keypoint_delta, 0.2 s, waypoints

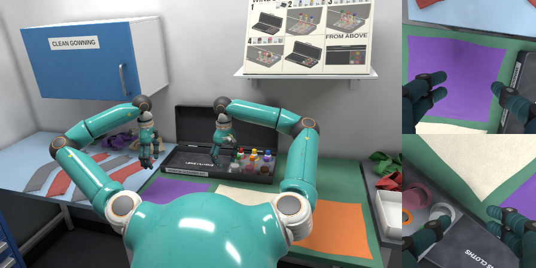R 50 591 1015, 0 100 1, -90 0 -44, 46, tips 0 -32 146, 12 31 147, -12 31 146. L -239 557 1000, 0 100 0, 26 0 96, 58, tips 0 38 145, 12 -37 147, -12 -37 146. Base. Camera 698, -3 42 91, 100 8 0

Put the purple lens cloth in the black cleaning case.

R483499484499500508500499487t500499500i500501500m500501500 L494508490498500495503500505t500498500i500502500m500502500
